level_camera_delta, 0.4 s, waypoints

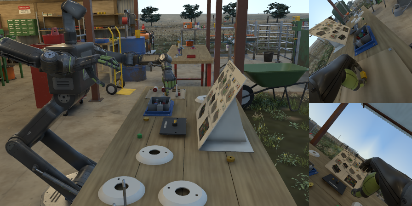R -182 215 1089, 69 71 11, 71 -70 10, 70, tips 15 5 125, 21 89 126, 4 89 125, -12 90 122, -27 91 108. L 63 442 1675, 1 100 -9, -13 9 99, 14, tips 15 -27 124, 15 -67 126, 6 -43 74, -10 -40 66, -21 -39 59. Base. Camera 460, -1 29 96, 100 3 0

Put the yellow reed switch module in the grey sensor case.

R500500500500500500499t500500500i500500500m500500500r500500500l500500500 L500500500500500500486t500495500i500507500m500499499r500500499l500500500 B500500500
